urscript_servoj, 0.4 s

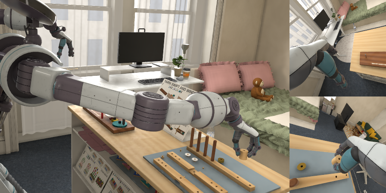R joints 103 59 -88 69 59 -55 51, 882 -595 126, 1 -1 -100, 87 -49 1, 27, tips 22 35 153, 34 82 155, 9 82 154. L joints 71 119 -40 130 80 -67 61, 453 576 382, 0 0 -100, -82 -57 0, 119, tips 21 14 152, 30 -130 154, 6 -130 154. Torso joints 487. Base. Camera -233 -1396 755, 54 79 -29, 84 -54 7
servoj([1.7912, 1.0258, -1.5429, 1.2127, 1.0321, -0.9638, 0.8835]) # right
rq_move(197) # right
set_thumb([0.022, 0.035, 0.153]) # right
set_index([0.034, 0.082, 0.155]) # right
set_middle([0.009, 0.082, 0.154]) # right
servoj([1.2341, 2.0721, -0.6965, 2.2698, 1.4019, -1.1657, 1.0699]) # left
rq_move(0) # left
set_thumb([0.021, 0.014, 0.152]) # left
set_index([0.030, -0.130, 0.154]) # left
set_middle([0.006, -0.130, 0.154]) # left
set_torso([0.487])
set_base([0.000, 0.000, 0.0000])

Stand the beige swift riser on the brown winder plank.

servoj([1.8657, 1.0563, -1.5379, 1.4358, 1.0361, -1.0732, 0.9115]) # right
rq_move(229) # right
set_thumb([0.022, 0.044, 0.150]) # right
set_index([0.033, 0.077, 0.154]) # right
set_middle([0.009, 0.077, 0.152]) # right
servoj([1.2371, 2.0748, -0.6926, 2.2699, 1.4052, -1.1668, 1.0681]) # left
set_torso([0.485])
